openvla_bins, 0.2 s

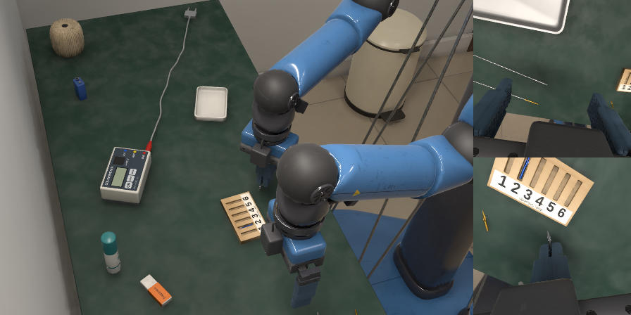R 55 38 1243, -5 66 75, -88 -38 28, 2. L 76 167 956, -5 66 75, -32 -72 62, 94. Camera 998, 5 -66 -75

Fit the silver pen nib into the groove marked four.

122 132 118 127 147 149 10 128 128 128 128 128 128 255
